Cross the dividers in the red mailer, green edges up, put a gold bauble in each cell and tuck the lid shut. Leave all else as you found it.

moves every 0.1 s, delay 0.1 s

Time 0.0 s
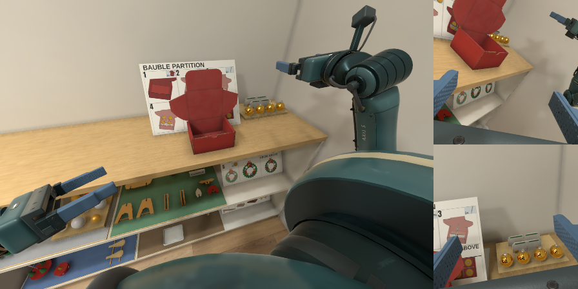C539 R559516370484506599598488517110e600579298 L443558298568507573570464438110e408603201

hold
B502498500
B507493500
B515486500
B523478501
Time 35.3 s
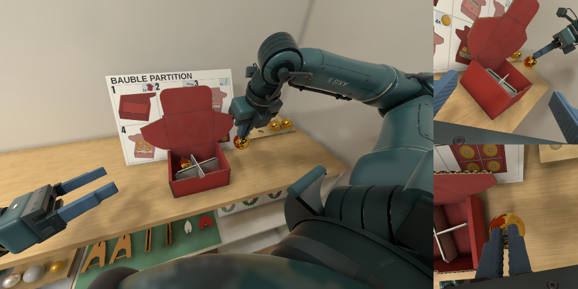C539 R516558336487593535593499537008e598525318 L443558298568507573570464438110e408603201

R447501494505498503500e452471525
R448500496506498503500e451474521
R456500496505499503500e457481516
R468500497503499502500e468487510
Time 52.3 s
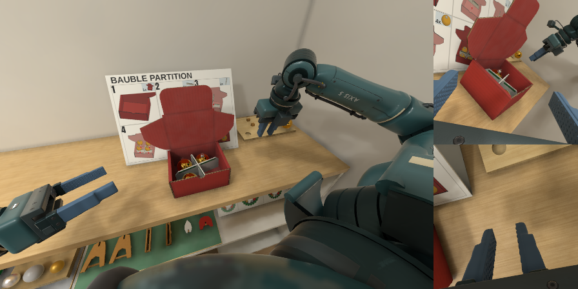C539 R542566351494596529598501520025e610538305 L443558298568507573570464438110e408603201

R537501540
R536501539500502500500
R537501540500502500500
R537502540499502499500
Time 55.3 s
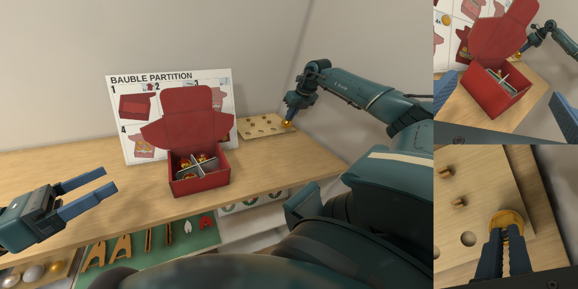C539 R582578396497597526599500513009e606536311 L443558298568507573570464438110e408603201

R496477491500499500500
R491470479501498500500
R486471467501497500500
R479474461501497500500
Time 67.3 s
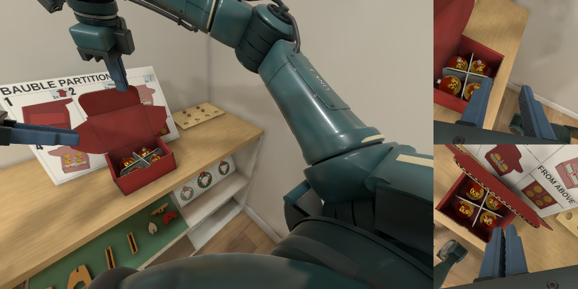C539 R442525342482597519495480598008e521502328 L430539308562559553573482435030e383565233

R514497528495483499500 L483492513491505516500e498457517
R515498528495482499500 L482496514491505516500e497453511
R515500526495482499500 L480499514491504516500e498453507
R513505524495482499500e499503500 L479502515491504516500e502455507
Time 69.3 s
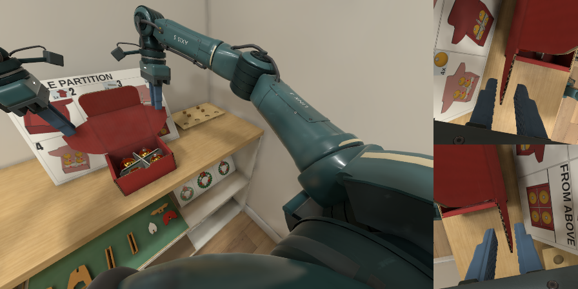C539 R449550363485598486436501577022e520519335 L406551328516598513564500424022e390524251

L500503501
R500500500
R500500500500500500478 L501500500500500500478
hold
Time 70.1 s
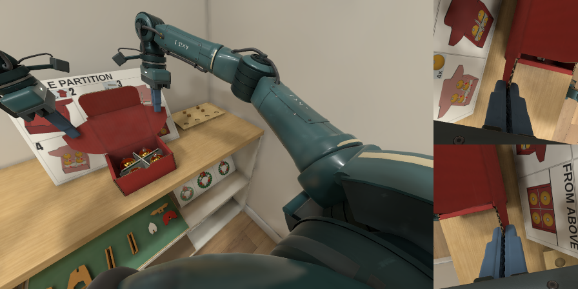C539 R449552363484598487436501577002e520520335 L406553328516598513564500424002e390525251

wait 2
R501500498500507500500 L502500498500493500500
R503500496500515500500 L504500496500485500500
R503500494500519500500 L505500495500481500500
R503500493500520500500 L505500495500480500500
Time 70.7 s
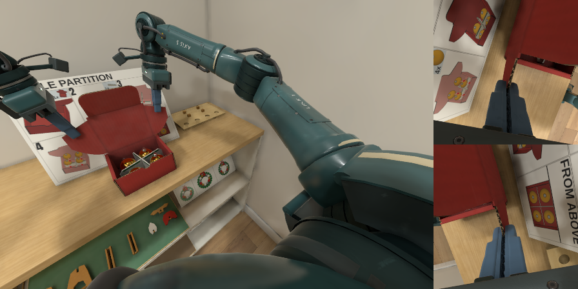C539 R450552362483598488444500583002e523520336 L407553327515598515572500430002e389526250

R503500493501520501500 L505500496500480500500
R503500493501519501500 L506500497501480501500
R502500494501520501500 L507500497501480501500
R502501494500519501500 L507500497501481500500
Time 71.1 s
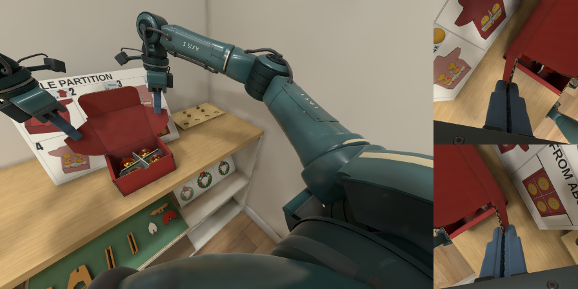C539 R451552359480598495470499595002e529520338 L409553326509598519588501453002e387526247

R501501493501519501500 L507500497501481500500
R501501492501520501500 L507501497501480500500
R501501492501519501500 L507501498501481500500
R501501493501519502500 L507501498501481501500
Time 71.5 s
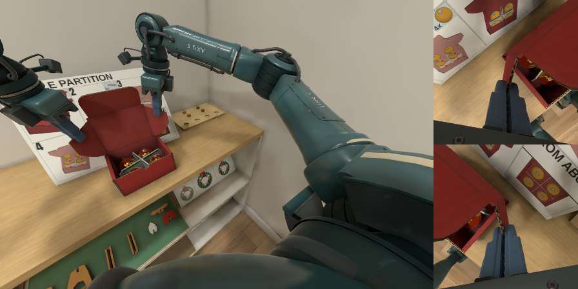C539 R452552356477597502498497600002e534520338 L412553324503597523598502480002e386525245

R500501493501519502500 L507501498502481501500
R500501493501519502500 L508501498502481501500
R500501492501519502500 L507501499502480500500
R500501493501520503500 L508501500503480500500
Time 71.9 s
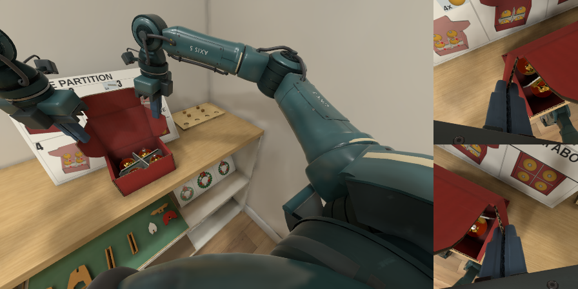C539 R452552353476597510525496597002e537519338 L415554323495597525600504507002e386524246

R499502493501520503500 L507502500503481500500
R498502493501519503500 L507502500503481500500
R498502493501519504500 L507502500503481500500
R498502493501519504500 L507502500504481500500
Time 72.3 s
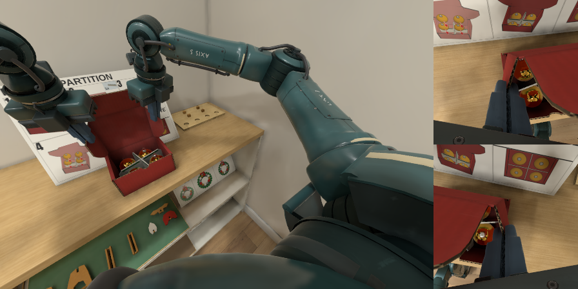C539 R451553350476595518551497586002e538518338 L418554324487595527594503534002e387523247

R498502493501519504500 L507502501504481500500
R498502493502518505500e500494498 L507502501505482501500
R501504493505514507500 L508504499507486503500
R504507492509510510500 L508507495510490506500
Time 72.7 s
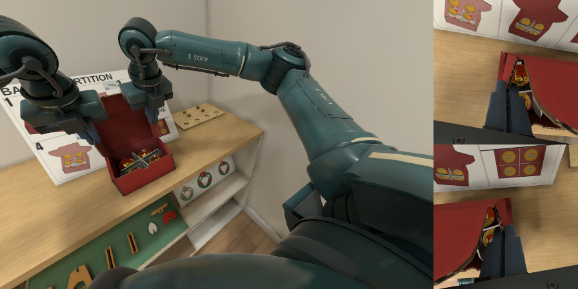C539 R451553347476593526572499570002e537516338 L421555324478593529581501558002e390522249

R506509491512505511500 L508509492513495509500
R507511491514501512500 L507511491514498511500
R507512492514500512500 L506512491514500512500
R507513493514500512500 L506513492513500512500
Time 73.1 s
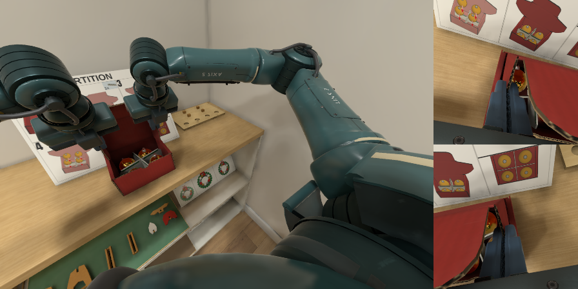C539 R452556344465583543577500563002e544517338 L424558321464583543576499565002e388523248

R507514494514500512500 L506513493514500512500
R506514494514500512500 L505514493514500512500
R506515495514500512500 L505514494514500512500e507500508
R505516496514500512500 L504515495514499512500e509492510
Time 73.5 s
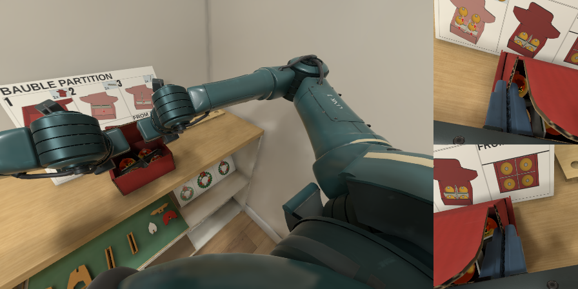C539 R455562341451564559577500564002e550522339 L427563318451564559577500564002e388525249

R505516497514500511500 L503515496513499512500e513488513
R503514497512500510500 L502513497511500510500e515488513
R501505499503500502500 L499504499502500503500e508481503
R499495502494499494500 L498494501493500495500e501476492
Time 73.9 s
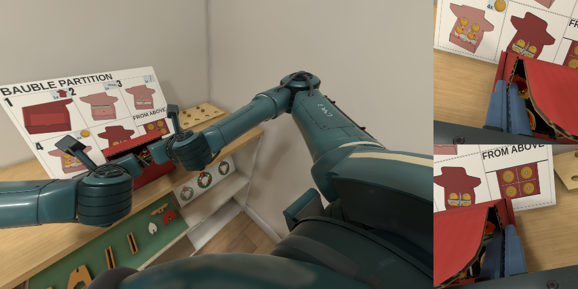C539 R457568339442542570577500564002e551531341 L428569316442542570577500564002e394521254

R498490503489499490500 L497490502488500491500e495480486
R498491503489500491524 L497490502490500491524e494489487
R499495502493500494500 L498494502494499494500
R499496501
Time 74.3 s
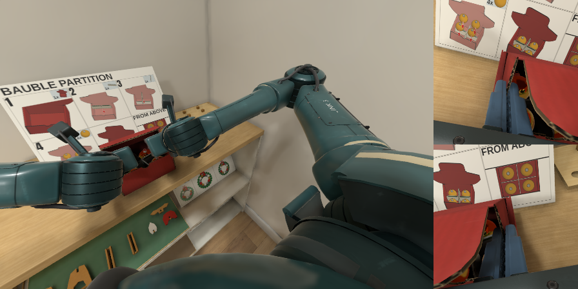C539 R456565340446555564576499565007e551525340 L427566317447555564578501563006e392513249

hold
L500500500500500500500
hold
hold
hold
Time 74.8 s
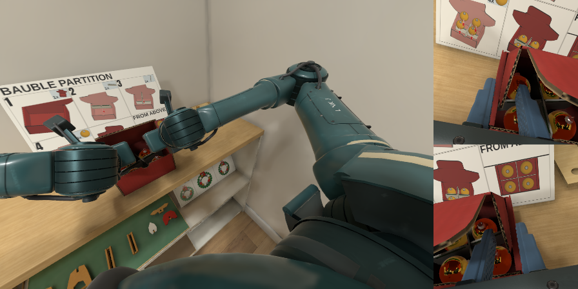C539 R456564340447557563576499565026e551524340 L427565317448557563577501564026e392513249

R511501489501501502500 L508501488502500501500
R521501479502500502500 L515502477503500502500
R521494476500496498500e513492497 L515499475499503499500
R514487481497493492500 L507497480493506495500
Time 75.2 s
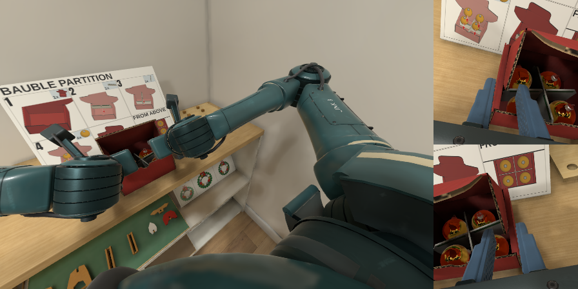C539 R461564334446556563576499565026e553525340 L431566311447555565577500563026e393513250

R509482484495491488500 L499496486489509492500
R507482486494489486500 L495497490488511492540
R505480487494488486500 L493497492489513494540
R504480488496488486540 L492498494492515495540
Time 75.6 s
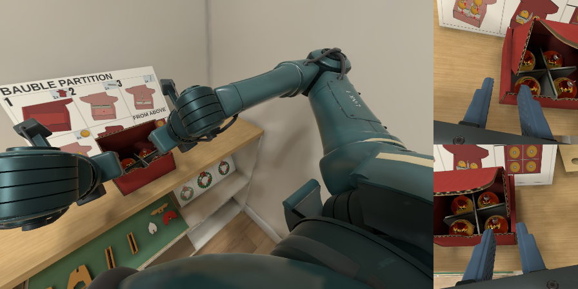C539 R465557328449569552565492575026e558518337 L431564306462569561585501552035e387512241

R502480489498488486540 L490500496494517497539e481505464
R500481490500487487540 L489501497495518498500e483505464
R498481491502486488533 L489502498496518499500
R497482492504486489500 L489502498497518499500
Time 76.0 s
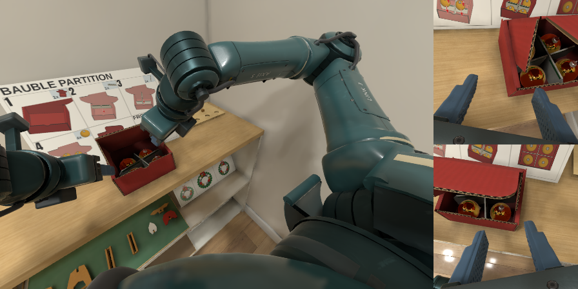C539 R466549323454579541548483586049e558511335 L427564304480576562595501530071e379514227

R495483494505486489500 L490502499497518499500
R495484495506486489500 L491501501497518500500
R495484495506485490500e489487495 L492502503497518500500
R495484495506486490500e490486494 L493502504497518500500
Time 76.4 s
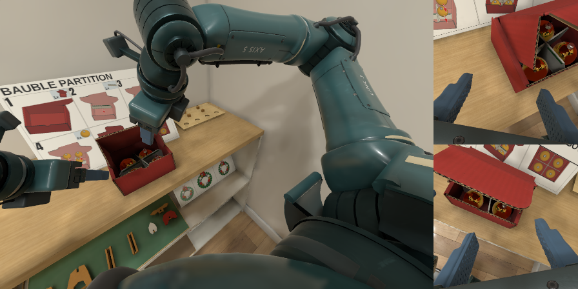C539 R464542320459583538526470592069e553506334 L423565304497579562600501504078e374519215

R494485495506485491500e489488495 L494502505497519500500
R493486496507485491500 L495502507497519500500
R492487497507485493500 L497503509498518500500
R490489498507484494500 L498503511499518501500
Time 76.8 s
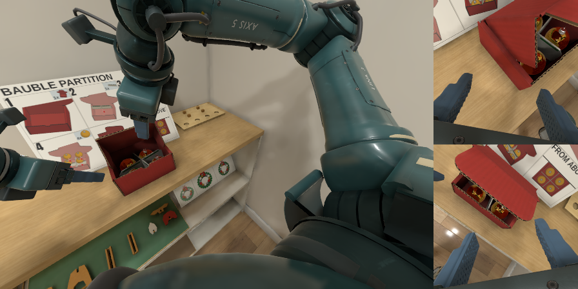C539 R462536319462584538501459591069e549501332 L420566306513581557598500478078e373522211

R489490499508484495500 L498503511499519501500
R489492500508484496500 L498503512498519501500
R488494500508483497500 L498503512498519501500
R487495501508483498500 L499503511499518501500
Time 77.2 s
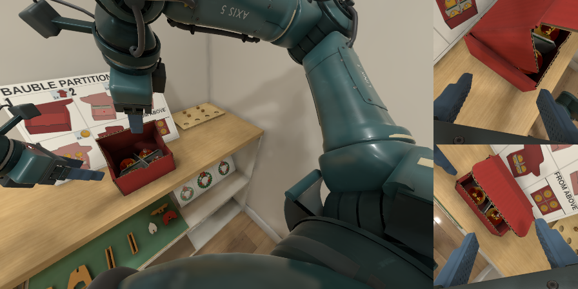C539 R457532318459583538477450584069e545499331 L419568311526583550588500453078e373525215

R486496501508483499500 L499503511499518501500
R486496500508484499500 L498503511498518501500
R487496501508484499500 L498502512498518501500e505503519
R487496501507485500500 L498502511499517501500e506501519
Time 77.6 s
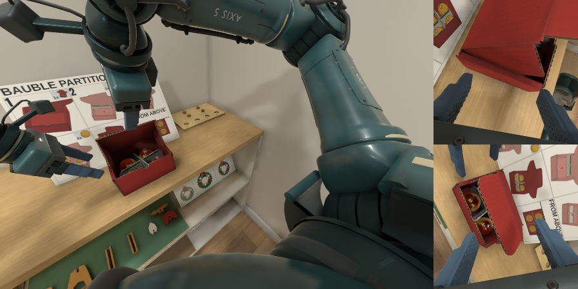C539 R451530318452580537457442569069e543501332 L419569316537584539573500432078e374527222

R492498501504490500500 L498502506500510501500
L499501502500504500500
hold
L500500500
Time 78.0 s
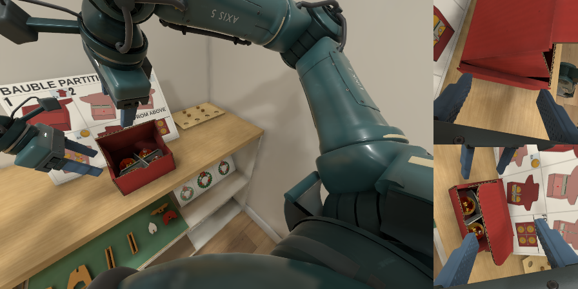C539 R449529319448578535449439560069e543502332 L418569318541585534564500423078e376528227

L501502501
L505509504
L508515507
R500500500 L507515505
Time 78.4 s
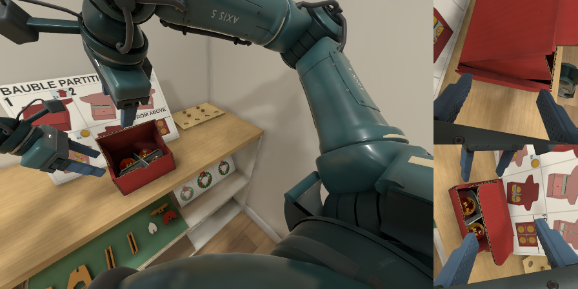C539 R449529319448578535449439561069e543502332 L419572319541585534564500423078e376528228

L503509502
L500504500
hold
hold
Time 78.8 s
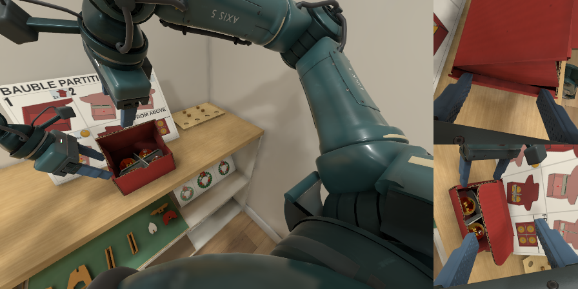C539 R449529319448578535449439561069e543502332 L421575320541585534564500423078e376530229

R492507507502500501500
R485514514503500502500 L500502500
R486517515e495506503 L500504500
R491514510501500501500 L500505500
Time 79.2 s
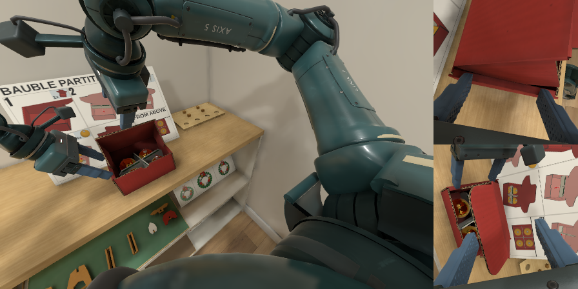C539 R445532322447576537450436559069e541503333 L421575320541585534564500423078e376530229

R498512503 L500506500
R502516497 L500507500
R503519495
R503521496 L500508500
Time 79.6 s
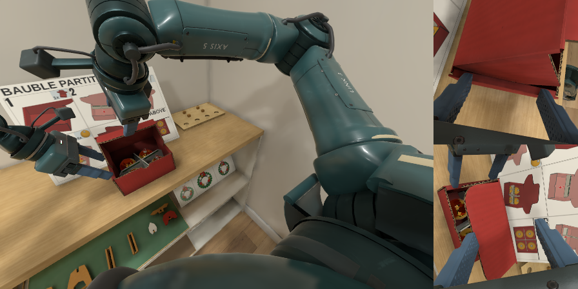C539 R444538323446576538451436559068e541505334 L420575320541584535564500423078e376530229

R502524497
R501527499499500500500
R499529502498500499500
R496529505497500497500
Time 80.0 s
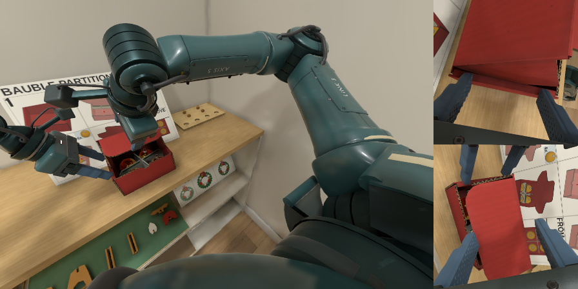C539 R445548322447576537450437559069e541509336 L420575320542584535564500423078e376531229

R495529507495500495500
R493527508492500494500
R492524509491500493500
R491520511490500491500
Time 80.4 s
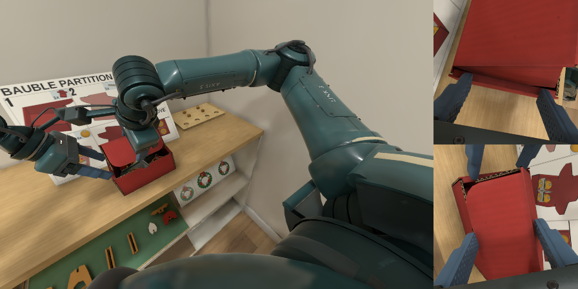C539 R443559324452583530446446565069e539515338 L420575320542584535564500423078e376531229

R490517511489500491500
R491515511489500491500
R495514507490500492500
R498513503490500492500
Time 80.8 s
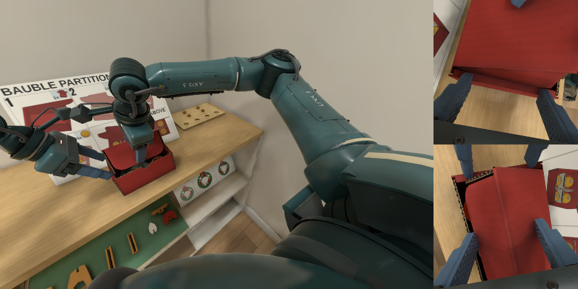C539 R440566328464592516440464572069e533519338 L420575320542584535564500423078e376531229

R501512500489500490500
R502508498489500489500e487500497
R501499499493500493500 L500509500
R500490500498500499500
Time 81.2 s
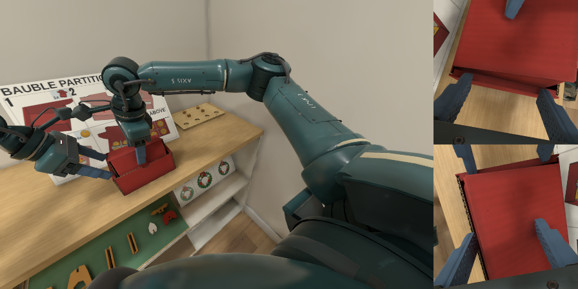C539 R440568328476597503437482575069e528520338 L420575320542584535564500423078e376531229

R505483493503500503500
R512483486506500505500
R516489482506500505500
R516496482505500505500
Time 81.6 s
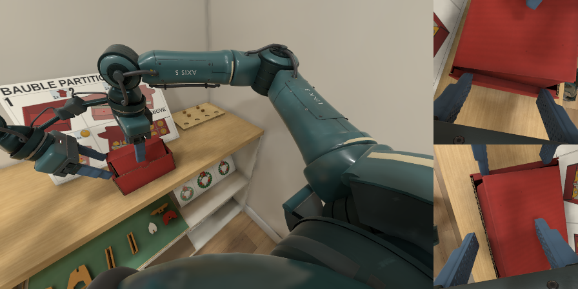C539 R444562324471596507438476574069e531517337 L420575320542584535564500423078e376531229

R511505487504500503500
R507513492502500502500
R504516495501500501500
R503516496
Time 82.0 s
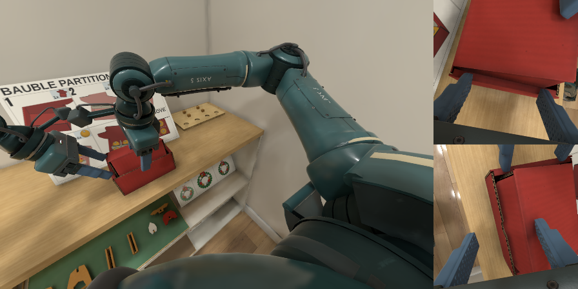C539 R448565319467594512439469573069e536516338 L420575320542584535564500423078e376531229

R503515497
R502513498
R501509499
hold
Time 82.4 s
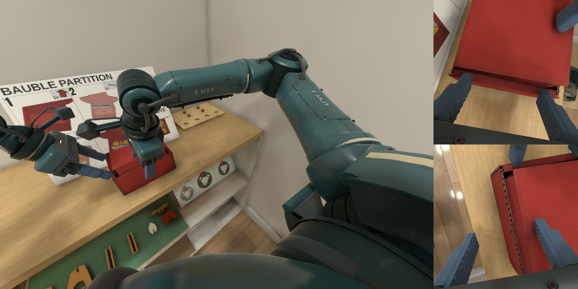C539 R449570317467593513439468573069e537518339 L420575320542584535564500423078e376531229

R500501501
hold
R500502501
R500508500
R500514500
R500516500
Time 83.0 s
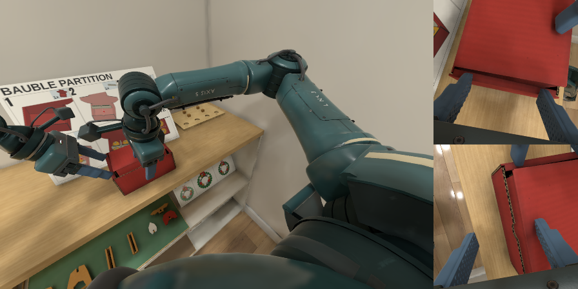C539 R449571317467593513439469573069e537519339 L420575320542584535564500423078e376531229

R500514500
R500509500
hold
hold
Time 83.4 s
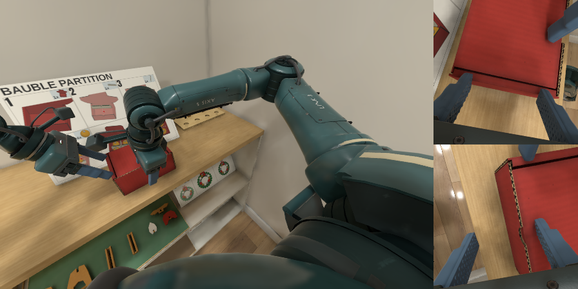C539 R449576317467594513439469573069e536522339 L420575320542584535564500423078e376531229

R502487499 L498498497
R505473499 L495488493
R515464504 L493477487
R525465510e529484497 L491473480
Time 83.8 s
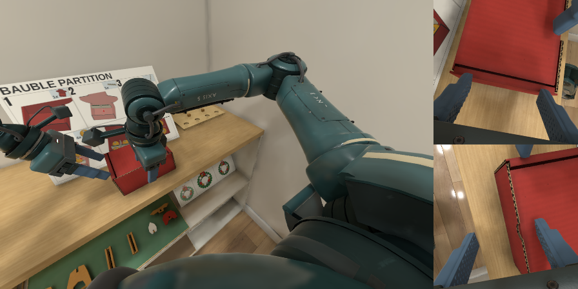C539 R451571316467594512439469573069e538519338 L420573319541585534564500423078e376530228

R533466516 L490472474
R535467518 L490472472
R530474515 L492477476
R522481511 L494484483
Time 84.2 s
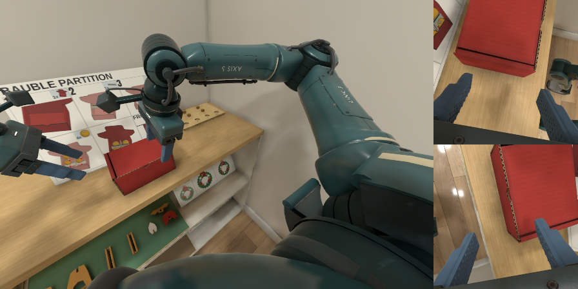C539 R463557322467593512439469573069e552514337 L416562309541585534564500423078e374526219

R512490506 L496492491
hold
L500500500
hold
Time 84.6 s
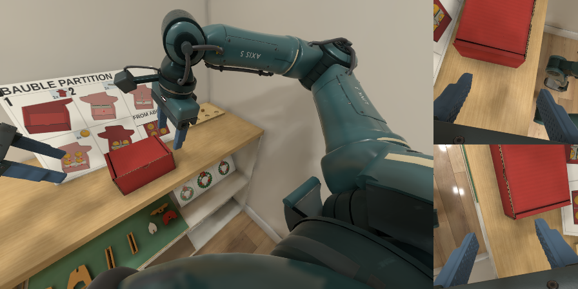C539 R469551325467594512439469573069e558514336 L414557305541585534564500423078e373525214

hold
hold
hold
hold
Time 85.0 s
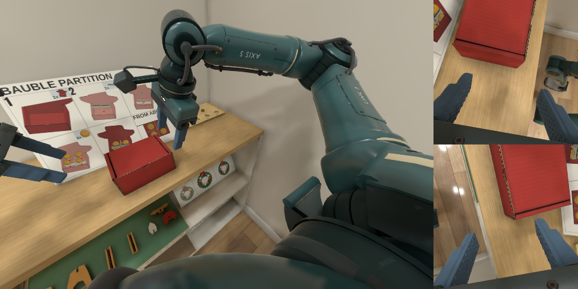C539 R469552325467594512439469573069e558514336 L414557305541585534564500423078e373525214

hold
hold
hold
hold
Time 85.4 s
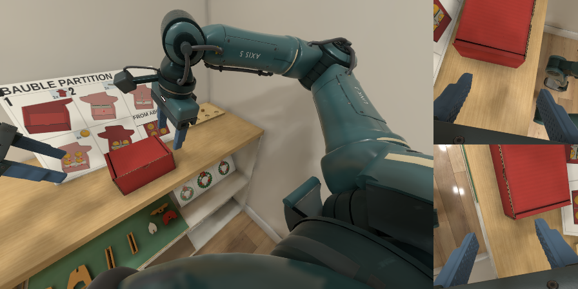C539 R469552325467594512439469573069e558514336 L414557305541585534564500423078e373525214

done
